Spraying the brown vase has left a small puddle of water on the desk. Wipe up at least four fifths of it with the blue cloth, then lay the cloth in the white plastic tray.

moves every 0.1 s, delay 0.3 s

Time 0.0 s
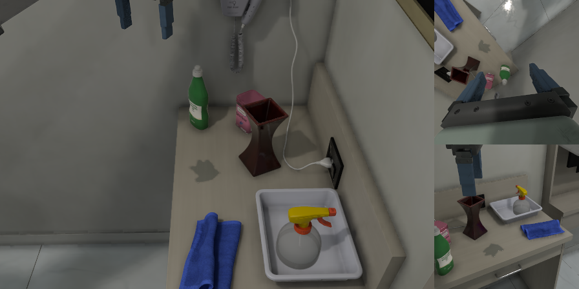C542 R465606459500600500411500545094e446558447

hold
R501502497
R503505491500499500494
R507512481500498500500
R511519470500497500489
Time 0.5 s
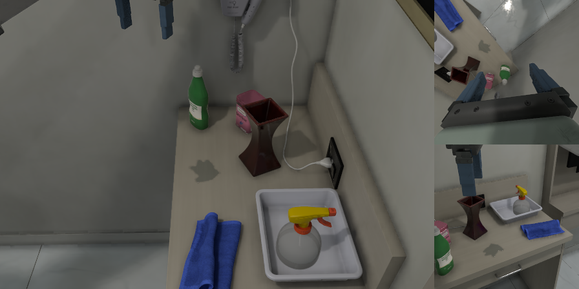C542 R466607459500600500411500545094e446558446

R515524461500497500500
R516527457500497500490
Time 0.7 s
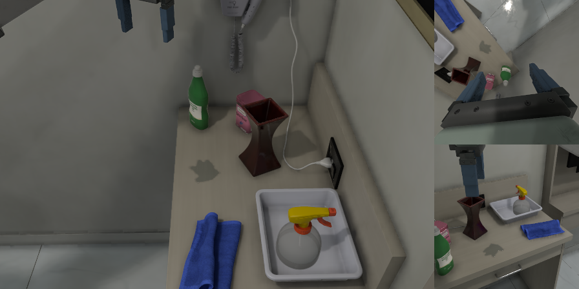C542 R466608456500600500411500545094e446559445

R517528455500496500500
R517529454500496500495
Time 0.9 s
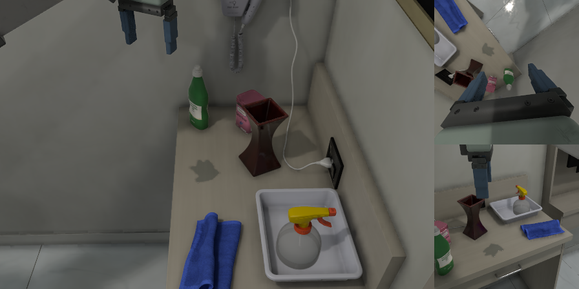C542 R470614447500600500409500542083e449565436

R517529454500496500500
R517528455500496499495
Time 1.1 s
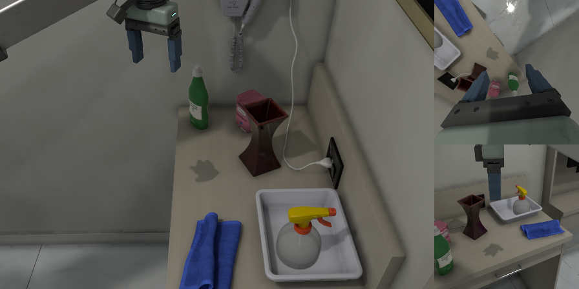C542 R473620438500600500408500540079e452570428

R517527456499496499500
R517528456499496500495
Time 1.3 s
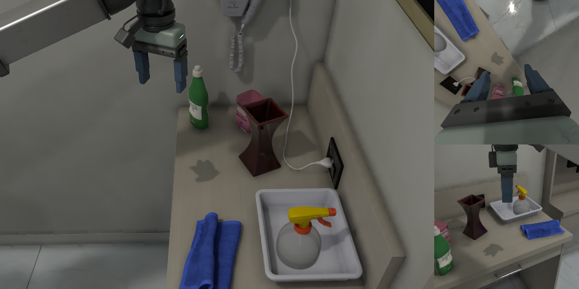C542 R477626427500600501407499537074e455575419

R517528456500496500500
R517529454500496500495
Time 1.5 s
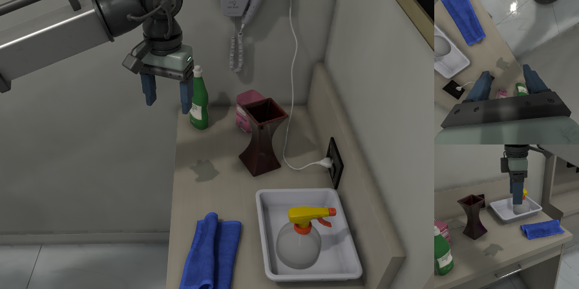C542 R481632418500600500406500534069e457581411

R517528454499496500500
R517527456499496500495
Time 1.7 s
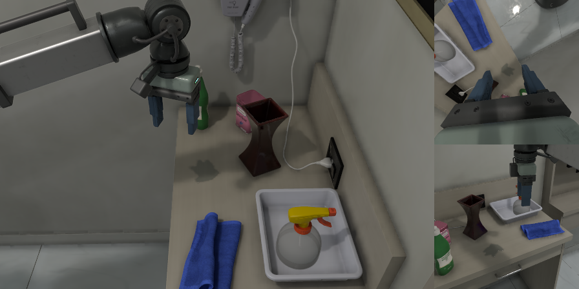C542 R484638409500600501405500531064e460586402

R517528455500496499500
R517529455500496499496
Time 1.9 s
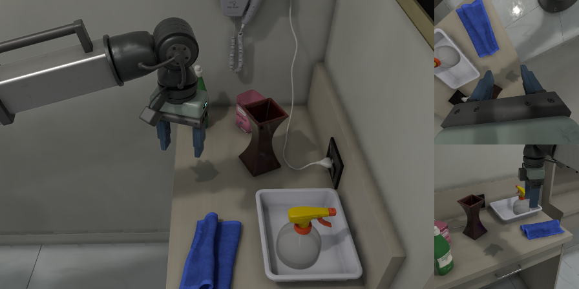C542 R487643401500600501404500529059e462589398

R517527456499496500500
R516525459499496500500
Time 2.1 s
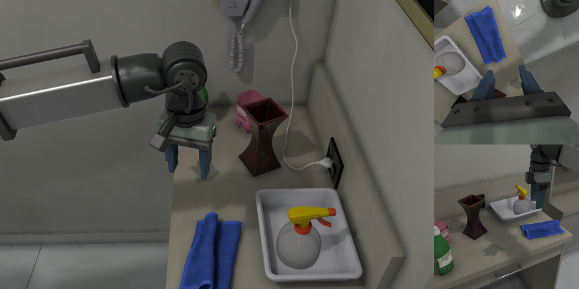C542 R491650389500600500403500525054e467596386

R512520468500497500500
R508513479
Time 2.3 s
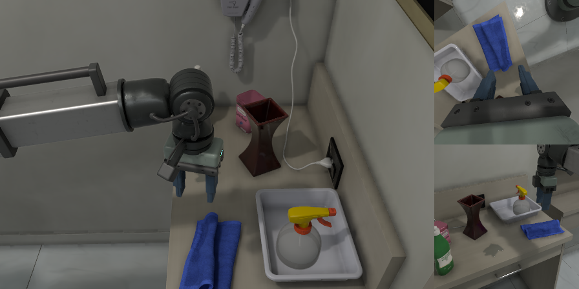C542 R494655382500600500403500523050e468599382

R504507489
R501503495
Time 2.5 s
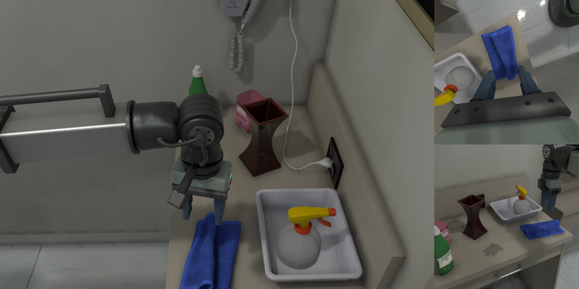C542 R497661372500600500402500520050e473605371

R500500499
hold
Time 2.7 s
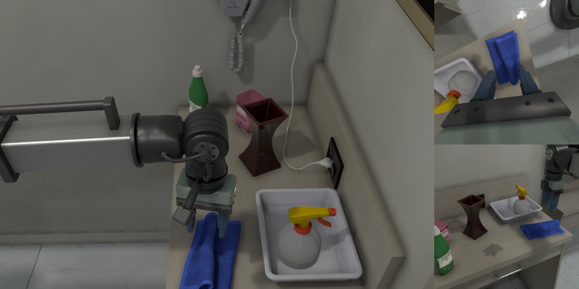C542 R499663370500600501402500520050e474607369

hold
hold
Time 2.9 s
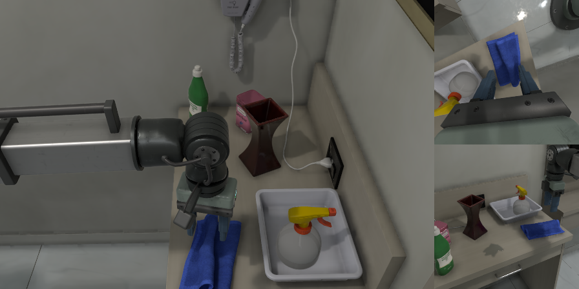C542 R499663369500600500402500520050e474607369

R500507502
R501515504
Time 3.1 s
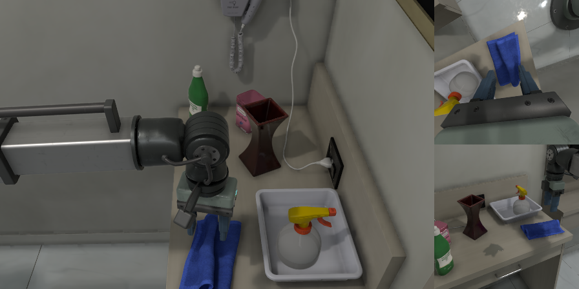C542 R499663369500600500402500520050e474607369

R503528507
R504539510
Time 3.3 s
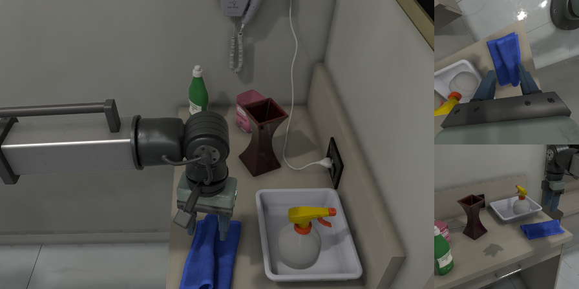C542 R499664370500600500402500520050e474608369

R503543511
R503539511
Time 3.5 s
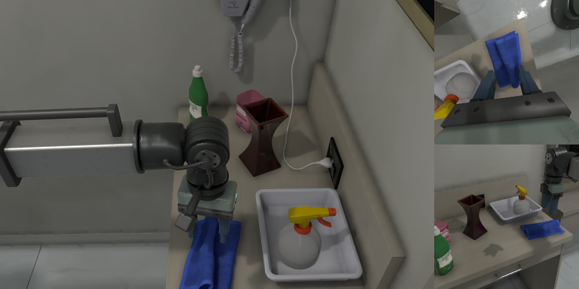C542 R499667371500600500402500520050e474609370

R502530507
R501521503
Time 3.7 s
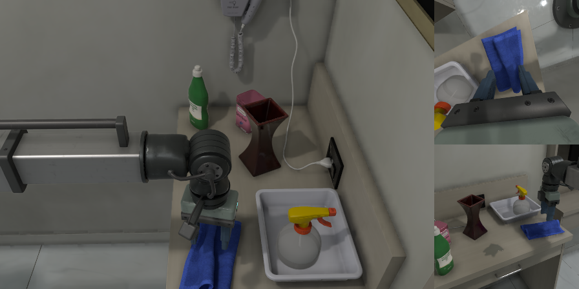C542 R500676373500600500402500520050e475616371

R500517501
R500514501500500500460
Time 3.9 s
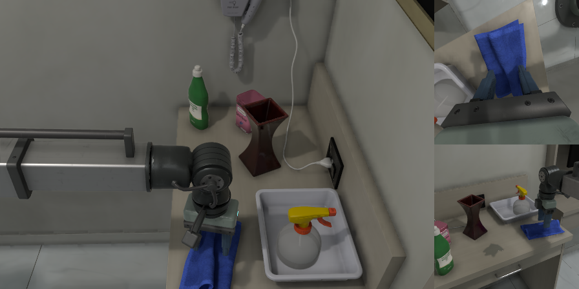C542 R500684375500600500402500520050e475624373

R500509500500500500460
R500505500500500500490
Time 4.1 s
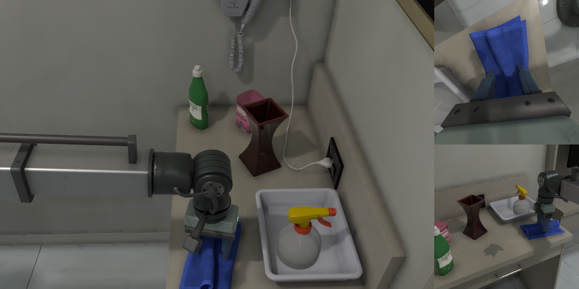C542 R500689375500600500402500520050e476630374

R500502500500500500490
R500501500500500500490
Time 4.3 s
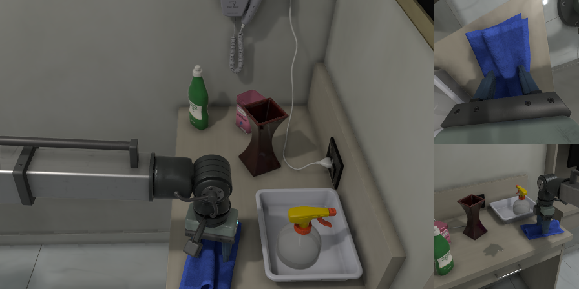C542 R500691376500600500402500520050e476631374

R500501500500500500490
R500502500500500500490
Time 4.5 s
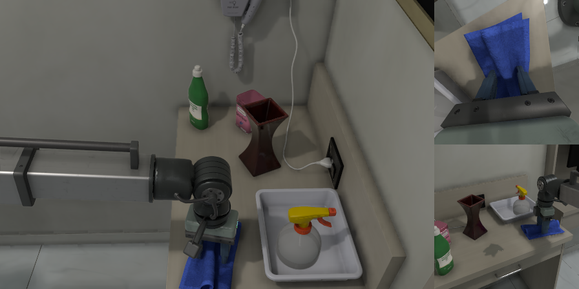C542 R500692375500600500402500520035e476632374

R500501500500500500490
R500501500500500500492
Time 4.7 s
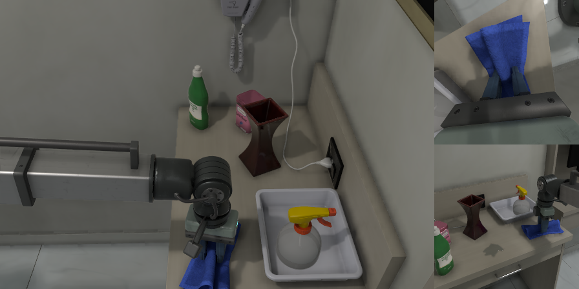C542 R500692375500600500402500520025e476632374

R500502500500500500492
hold
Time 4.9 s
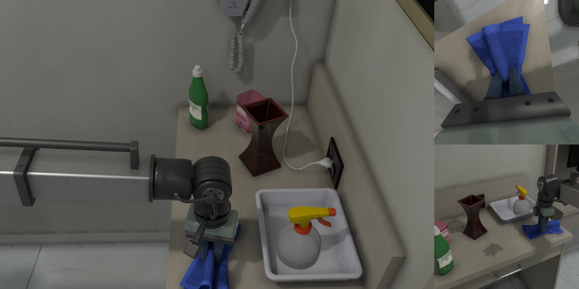C542 R501692376500600500402500520015e476632374

hold
hold
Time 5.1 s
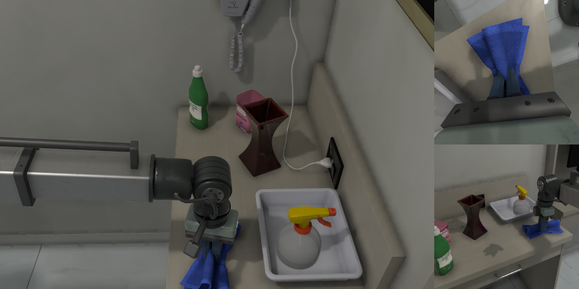C542 R500692376500600500402500520007e476632374

R499495502
R499488505
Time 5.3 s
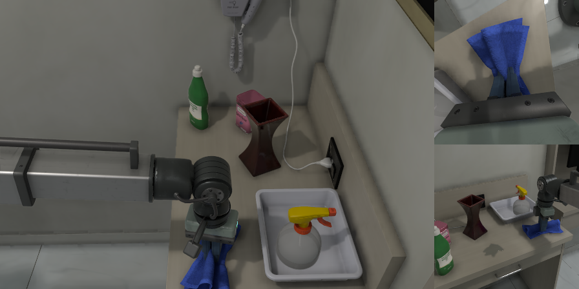C542 R501692376500600500402500520007e476632374

R498476514
R498467523
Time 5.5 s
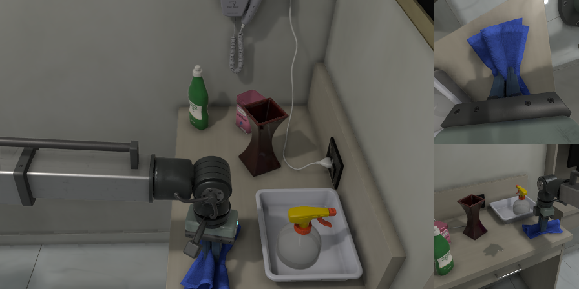C542 R500692376500600500402500520007e476632374

R497467535500497500500
R496475544500495500500
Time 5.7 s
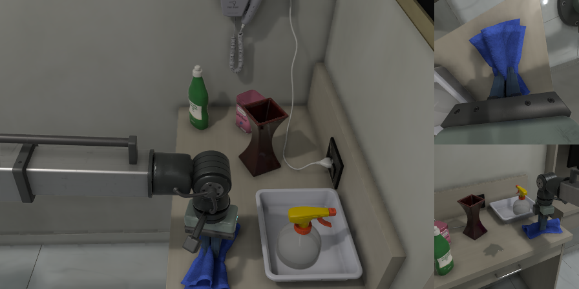C542 R500687378500600500402500520007e475627377

R495486551500493500500
R495495554500493500500
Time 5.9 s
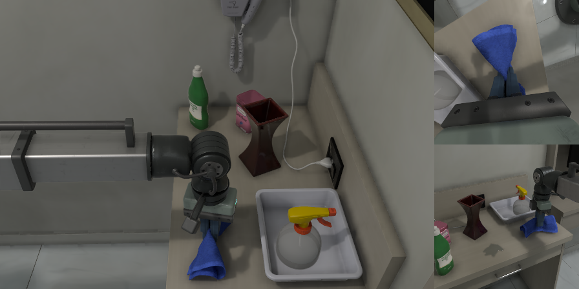C542 R500679385500600500402500518007e475621383

R495499554500493500500
R494499555501492500500
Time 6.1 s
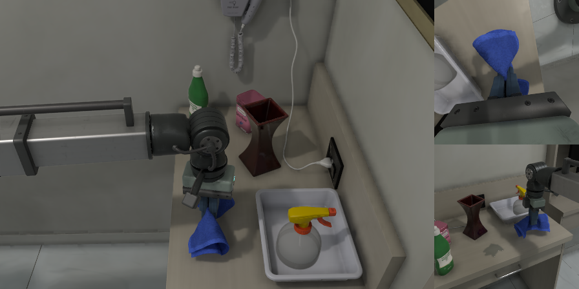C542 R499676396500600500401500513007e474618392

R495500550501493500500
R496500547500494500500
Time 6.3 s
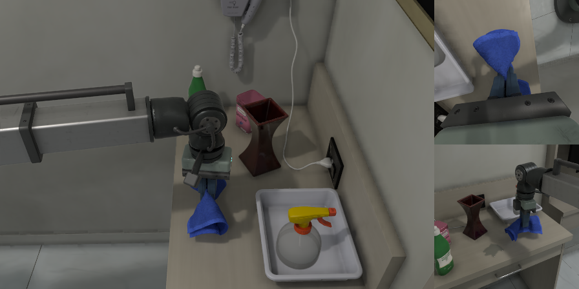C542 R498675408500600499400500508007e473618403

R497500534500496500500
R498500521501497500500
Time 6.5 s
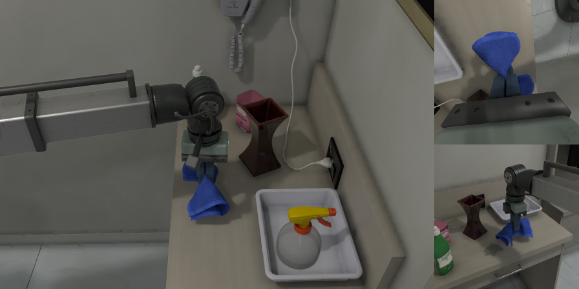C542 R497675416500600500400500504007e473617407

R499500510
hold
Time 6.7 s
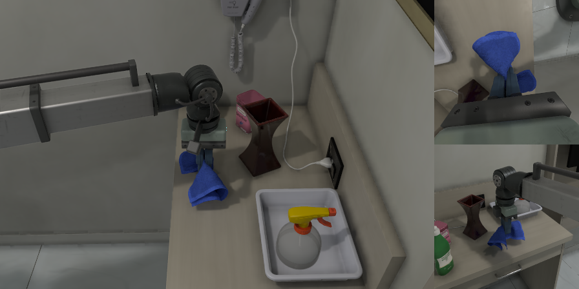C542 R496675425500600499400500500007e472617416

hold
hold
